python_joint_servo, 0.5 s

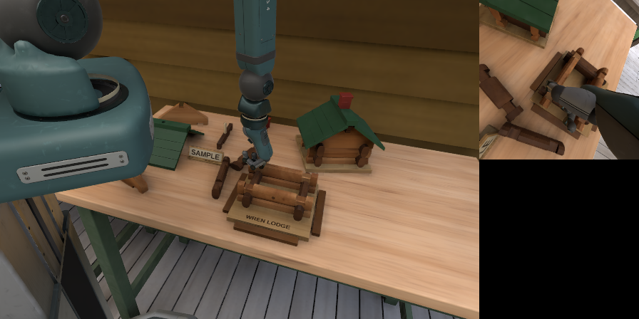R joints -24 53 122 5 71, 382 181 909, -40 44 -80, 54 -59 -60, 0, tips 75 75 83, 22 53 78, 6 33 82. Torso joints 834. Base. Camera 132 -428 1375, 30 76 -57, 93 -35 2
arm.servo_j([-0.411, 0.921, 2.127, 0.090, 1.238])
arm.gripper.move(0.000)
arm.move_thumb(0.075, 0.075, 0.083)
arm.move_index(0.022, 0.053, 0.078)
arm.move_middle(0.006, 0.033, 0.082)
torso.move(0.834)
base.move(0.000, 0.000, 0.000)

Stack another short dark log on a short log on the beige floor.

arm.servo_j([-0.576, 0.921, 2.181, 0.036, 1.809])
